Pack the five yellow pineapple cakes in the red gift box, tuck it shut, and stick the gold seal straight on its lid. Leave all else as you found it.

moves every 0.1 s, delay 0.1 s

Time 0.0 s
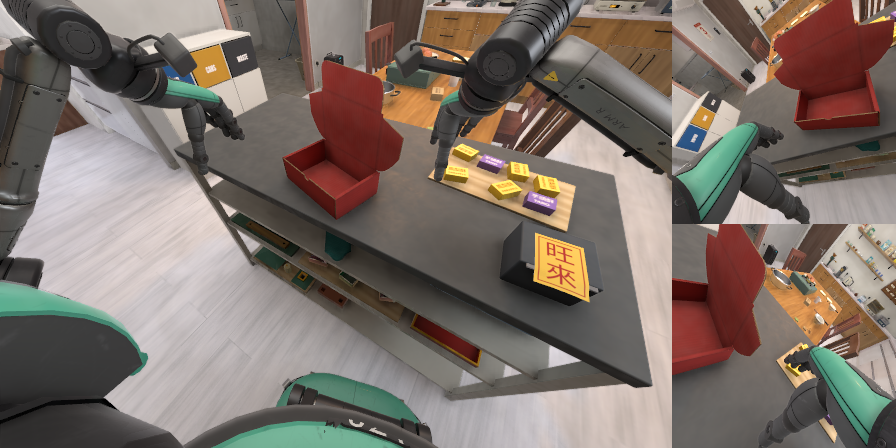C550 R545562343500600500525500597096t515488623i521606624m504606625r487607622l472604602e600544268 L443556346500600501475500403096t515512623i521394624m504394625r487393622l472396602e388562278 E515543

hold
R505498499502500500500
R512496498504501499500
R526492496509501497500
R540489495513501496500
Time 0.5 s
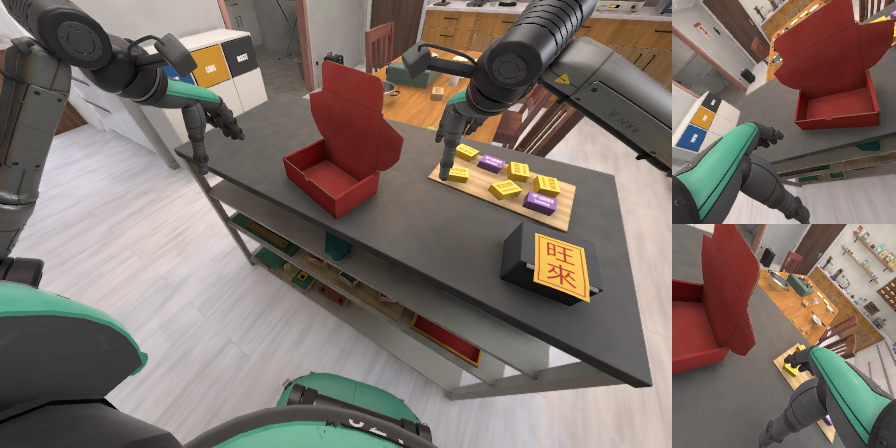C550 R548561343501600504526496597096t515488623i521606624m504606625r487607622l472604602e602544266 L443557346500600501475500403096t515512623i521394624m504394625r487393622l472396602e388562278 E515543

R549486493517502495500
R552486493518502495500
R552485493518502495500
R551486493517502495500
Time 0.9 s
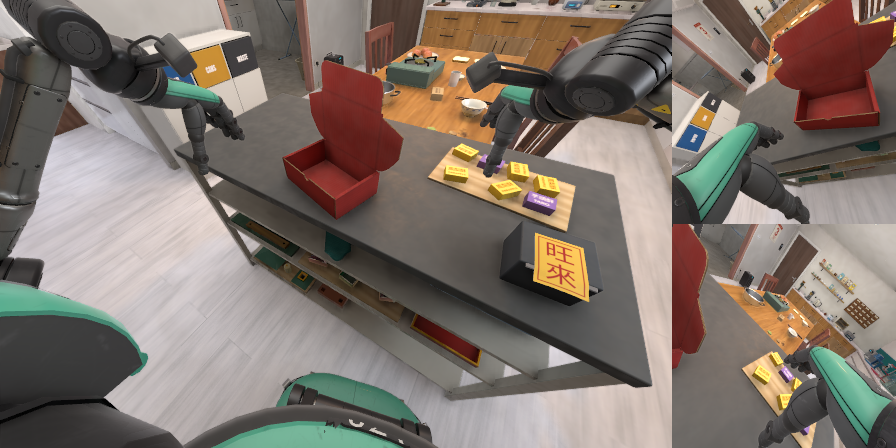C550 R568555342508596527527472592096t515488623i521606624m504606625r487607622l472604602e614544251 L443556346500600501475500403096t515512623i521394624m504394625r487393622l472396602e388562278 E515543

R543488494515502496500
R531492496511501497500
R517496498506501498500
hold
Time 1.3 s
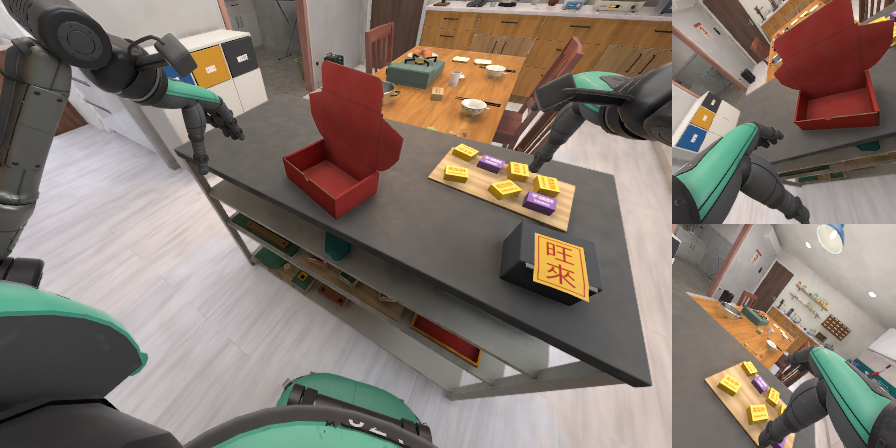C550 R584551341514589544527454585096t515488623i521606624m504606625r487607622l472604602e622542234 L443556346500600501475501403096t515512623i521394624m504394625r487393622l472396602e388562278 E515543

hold
hold
R500499500
R500499500500500501500
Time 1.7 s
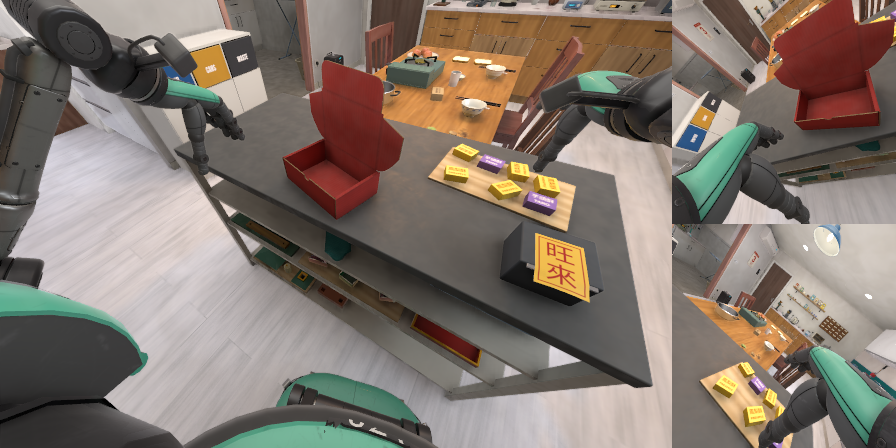C550 R584551340514588545527453584096t515488623i521606624m504606625r487607622l472604602e622542232 L443557346500600501475500403096t515512623i521394624m504394625r487393622l472396602e388562278 E515543

R498501500500499503500
R494503500500499508500
R489505500500499514500
R484506499500499520500e499507498
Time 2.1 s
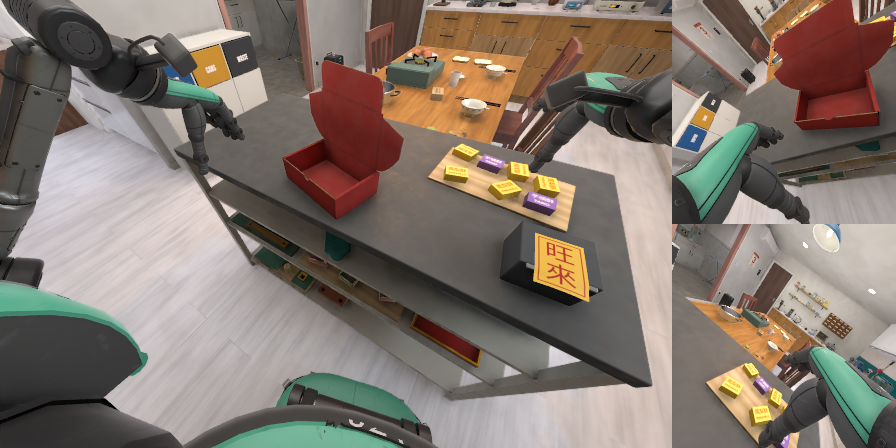C550 R582551341507589545530455584096t515488623i521606624m504606625r487607622l472604602e622542232 L443557346500600501475500403096t515512623i521394624m504394625r487393622l472396602e388562278 E515543

R479506499499498526500e499509497
R476504498499498532500e499510495
R473500497498499538500
R472496496497500543500
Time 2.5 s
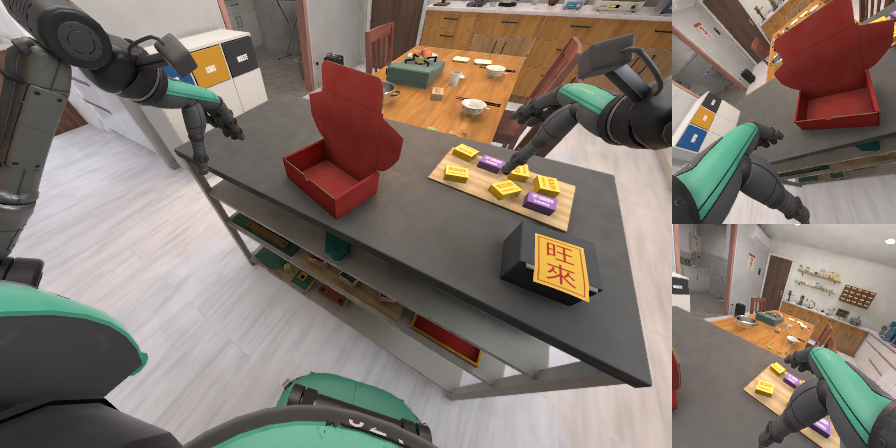C550 R572554340472585544542470586096t515488623i521606624m504606625r487607622l472604602e622546230 L443557346500600501475500403096t515512623i521394624m504394625r487393622l472396602e388562278 E515543

R472488495496501548500e500510491
R476481494495503554500e499512489
R481473494493504559500e499512487
R489466495491505562500e499511487
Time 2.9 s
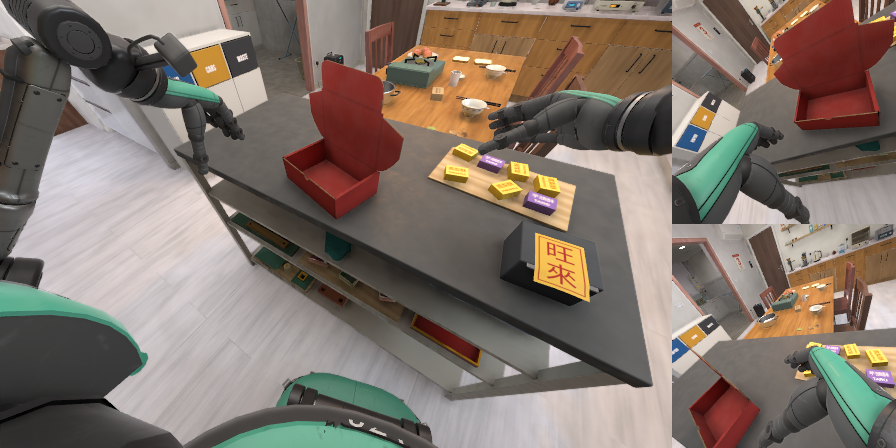C550 R559547338423549541552511585096t515488623i521606624m504606625r487607622l472604602e622550227 L443556346500600501475500403096t515512623i521394624m504394625r487393622l472396602e388562278 E515543

R499459495490506566500e499510485
R512455496488507570500e499510483
R527453498487507572500
R541455499486506574500
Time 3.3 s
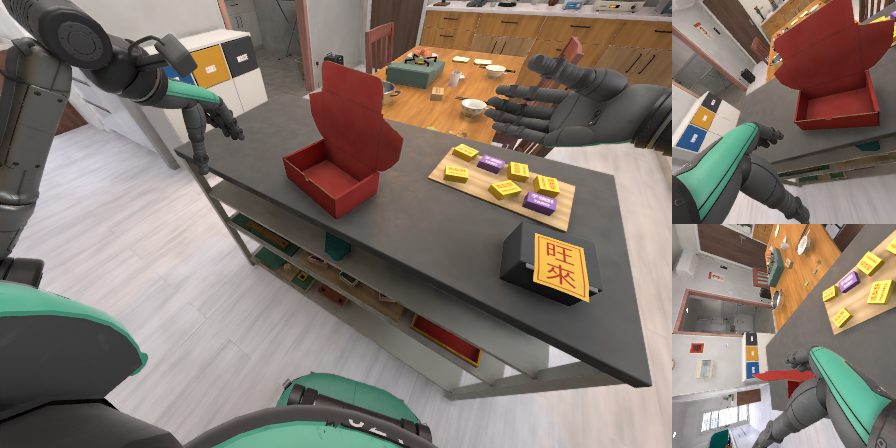C550 R560527336416474547522563575096t515488623i521606624m504606625r487607622l472604602e622554221 L443557346500600501475500403096t515512623i521394624m504394625r487393622l472396602e388562278 E515543

R555460499486506576500
R566468499486505577500
R575478498487505578500
R580489496489505578500
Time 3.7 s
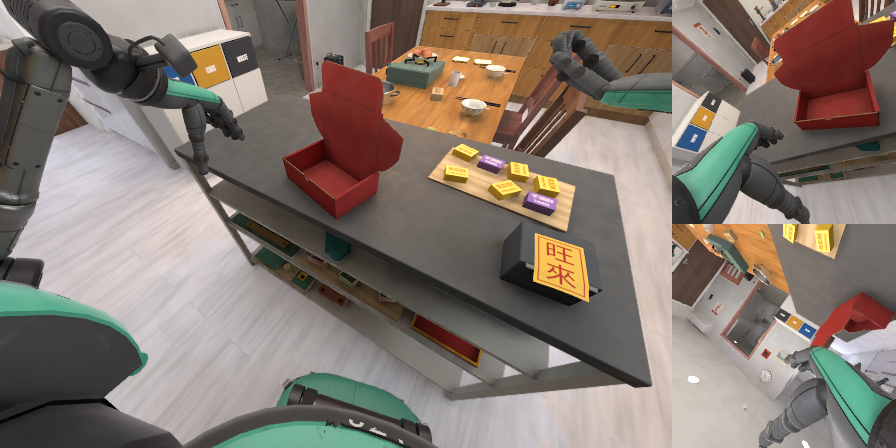C550 R582511337470427561462568562096t515488623i521606624m504606625r487607622l472604602e621556213 L443557346500600501475500403096t515512623i521394624m504394625r487393622l472396602e388562278 E515543

R581501493492505576500
R579512490494505574500
R575521487496506572500
R568528484498507569500
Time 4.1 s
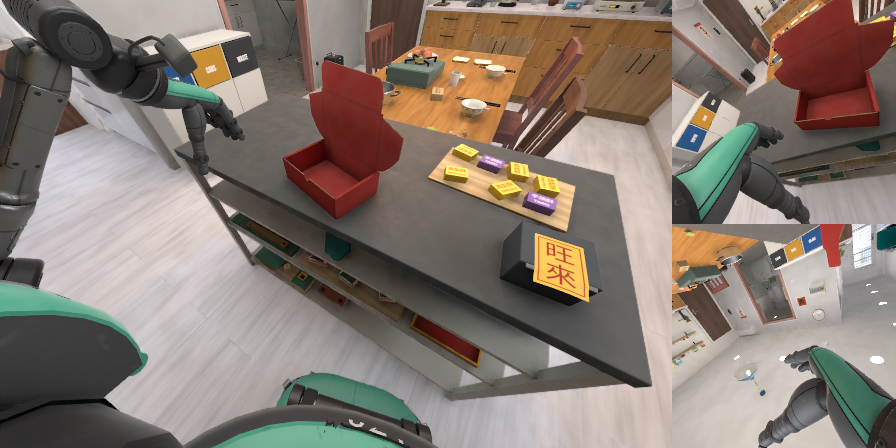C550 R622512334555456570421498561096t515488623i521606624m504606625r487607622l472604602e620557205 L443557346500600501475500403096t515512623i521394624m504394625r487393622l472396602e388562278 E515543

R559533482500508565500e498498485
R550535481502509561500e498497486
R540535481503510557500e499496487
R532534481503510552500e499495489
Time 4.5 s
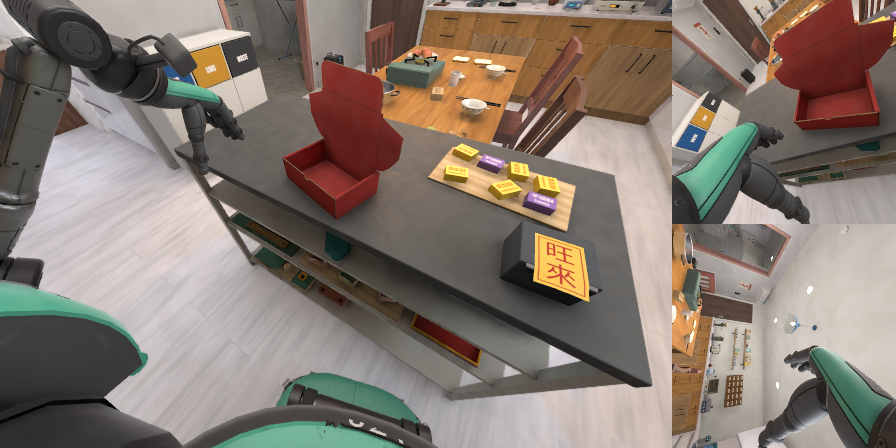C550 R646528326575519563459439568096t515488623i521606624m504606625r487607622l472604602e619556199 L443557346500600501475500403096t515512623i521394624m504394625r487393622l472396602e388562278 E515543

R525533481503510546500e499495490
R519529482503510541500e499495491
R513526484503510535500e499495492
R508521486502509530500e500494495
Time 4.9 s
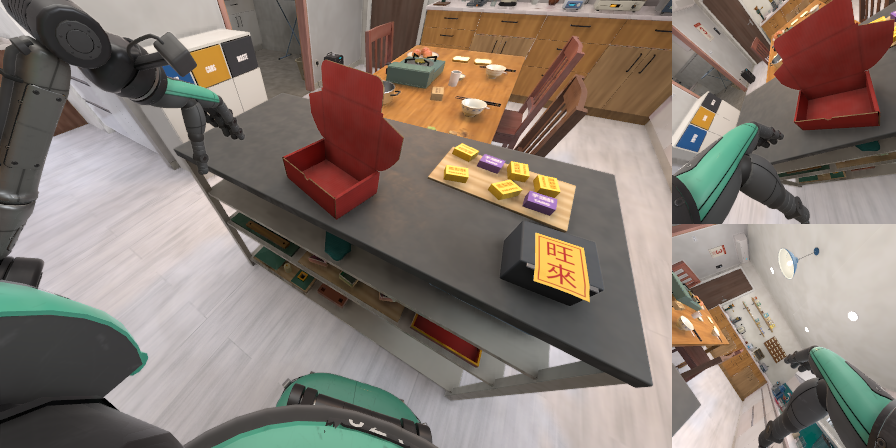C550 R656542319557560556513427567096t515488623i521606624m504606625r487607622l472604602e619554194 L443556346500600501475501403096t515512623i521394624m504394625r487393622l472396602e388561278 E515543

R505516488501508524500e500495495
R504514491501507518500e500497497
R502508494501505512500e500497498
R501505497500503507500
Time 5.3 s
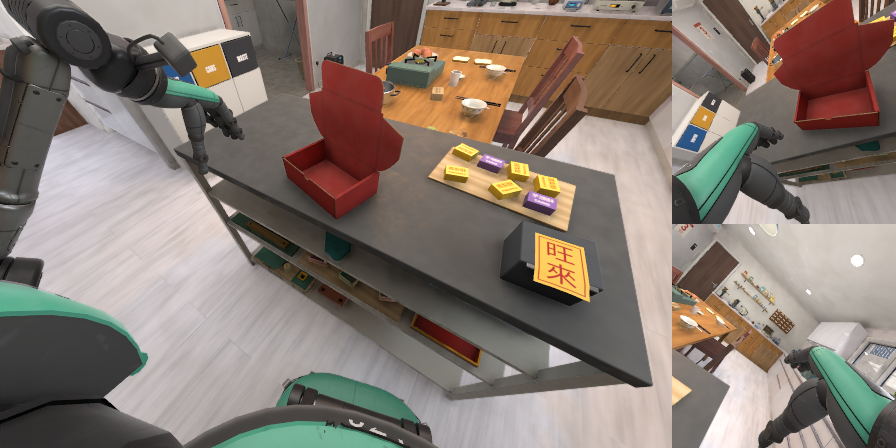C550 R657549314542574552540433563096t515488623i521606624m504606625r487607622l472604602e619552192 L443556346500600501475500403096t515512623i521394624m504394625r487393622l472396602e388561278 E515543

R500502498500501503500
hold
R500499500
hold
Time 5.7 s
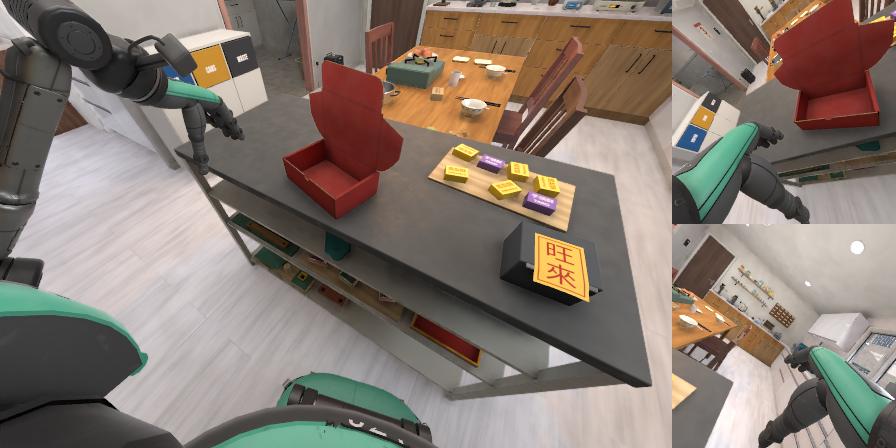C550 R657551313538577552546436561096t515488623i521606624m504606625r487607622l472604602e619552192 L443557346500600501475500403096t515512623i521394624m504394625r487393622l472396602e388562278 E515543

B500500501
B501501507
B501502520
B502504535
B503505549
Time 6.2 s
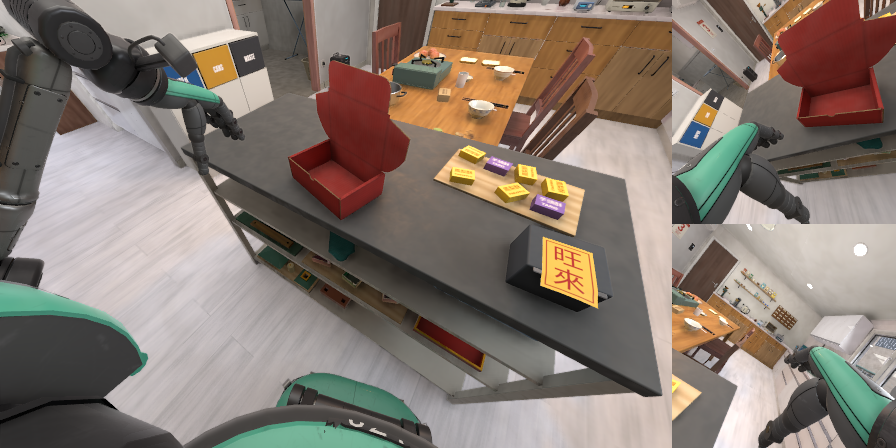C550 R657551314538577552546436561096t515488623i521606624m504606625r487607622l472604602e618552190 L443556346500600501475500403096t515512623i521394624m504394625r487393622l472396602e388562280 E515543

B505507561
B505508570
B505508576
B505508578
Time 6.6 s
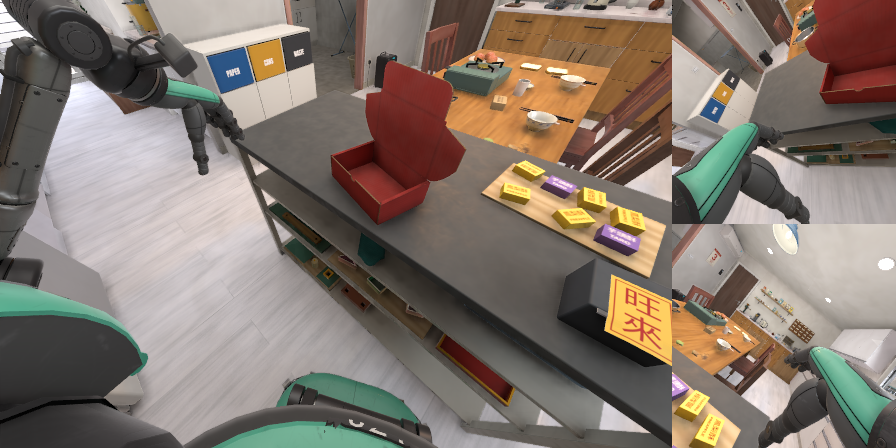C550 R657551314538577552546436561096t515488623i521606624m504606625r487607622l472604602e618552188 L443557346500600501475500403096t515512623i521394624m504394625r487393622l472396602e389561280 E515543

B505508577
L500499499 B505508573
B504508567
B504507558
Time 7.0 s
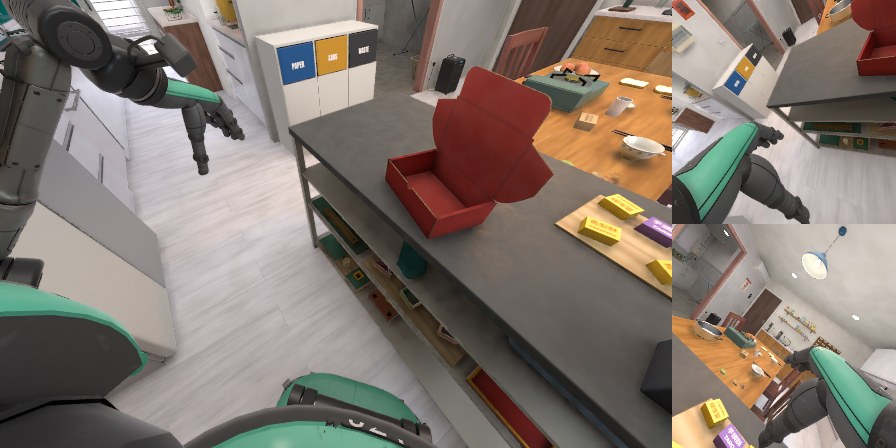C550 R657551314539577551546436561096t515488623i521606624m504606625r487607622l472604602e618552188 L443556346500600501475501403096t515512623i521394624m504394625r487393622l472396602e390562280 E515543

B503505545
B502503531
B501501516
hold
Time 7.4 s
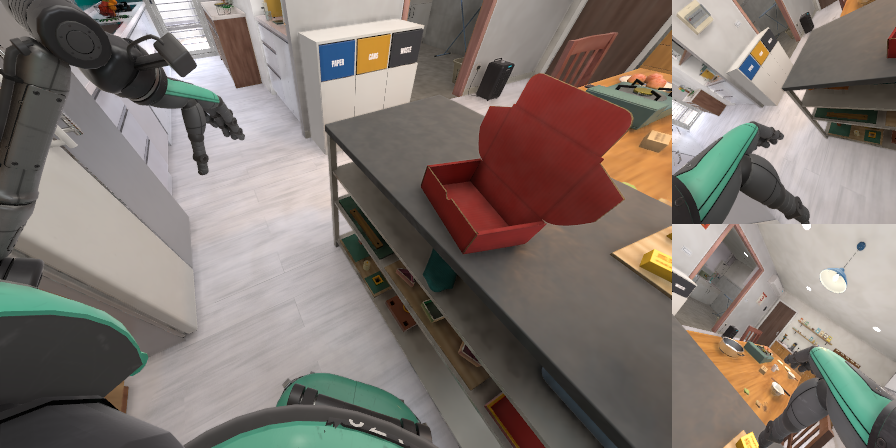C550 R657551313539577551546436561096t515488623i521606624m504606625r487607622l472604602e619552191 L443557346500600501475500403096t515512623i521394624m504394625r487393622l472396602e388562278 E515543

hold
hold
hold
hold
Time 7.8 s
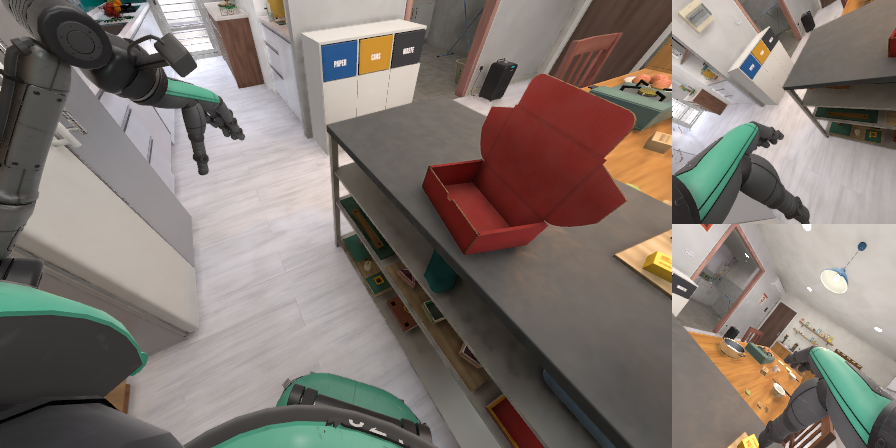C550 R657551314539576552546436561096t515488623i521606624m504606625r487607622l472604602e618552192 L443556346500600501475501403096t515512623i521394624m504394625r487393622l472396602e388562278 E515543

hold
Li501500500r500513502l500503502
Li502500500m501500500r501546492l502524507
Li502500500m502500500r502561468l506556494
Lr502550450l507561465
